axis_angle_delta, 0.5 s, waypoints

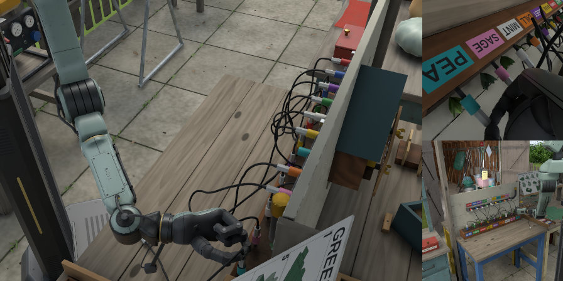R 389 -682 162, 53 -84 12, 84 51 -20, 0, tips 23 45 129, 25 63 131, 8 54 76, -14 52 68. Base. Camera 163 -1175 980, 21 70 -68, 96 -29 0

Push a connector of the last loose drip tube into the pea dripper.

position: -2.2 2.5 0.3; rotation: -0.58 0.82 -0.05 1.0; gripper: 2.2; thumb: -0.2 -1.7 0.0; index: -0.3 2.1 -0.2; middle: 0.0 -0.2 1.3; ring: 0.0 -0.3 1.2
base: 0.0 0.0 0.0
